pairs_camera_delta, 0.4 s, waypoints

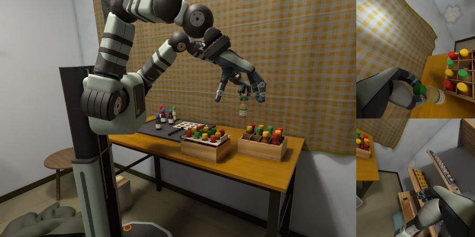R 148 -51 511, 4 96 27, 99 -1 -11, 81, tips 13 -10 103, 18 89 104, 3 90 105, -11 90 102. L 356 -109 1126, 4 96 26, -93 13 -34, 20, tips 13 -22 104, 20 -55 105, 5 -55 105, -8 -36 47. Base. Camera 472, -4 -96 -27

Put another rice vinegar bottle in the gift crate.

R: position x=+0 y=+0 z=-1 | L: position x=+93 y=+46 z=-115 rotation rx=+0.2 ry=+12.5 rz=+3.0 grip=-14 thumb thumb_x=+1 thumb_y=-12 thumb_z=-3 index index_x=-1 index_y=+7 index_z=-2 middle middle_x=+0 middle_y=+6 middle_z=-2 ring ring_x=+0 ring_y=+0 ring_z=+0 | base forward=+0 left=+0 turn_left=+0.0
